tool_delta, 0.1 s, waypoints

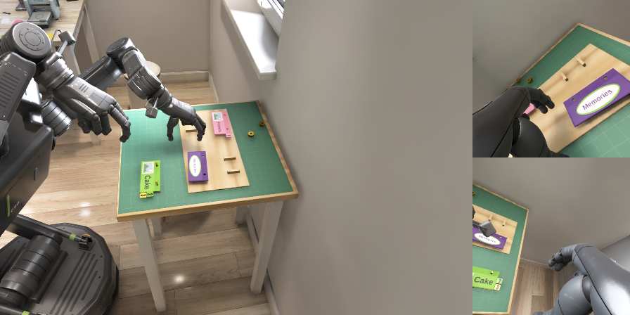R -268 500 575, 0 100 0, 99 0 -17, 74, tips 15 2 124, 23 92 126, 7 91 125, -10 41 66, -21 39 60. L -125 712 811, -1 100 2, -99 -1 -15, 75, tips 15 -2 125, 24 -91 125, 6 -92 125, -10 -40 66, -22 -39 60. Base. Camera 1563, 4 70 71, 100 -6 0

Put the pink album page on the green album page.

R500500500500500500501t500500500i500500500m500500500r500500500l500500500 L450446497500498500499t500500500i500500500m500501500l501500499 B500500500
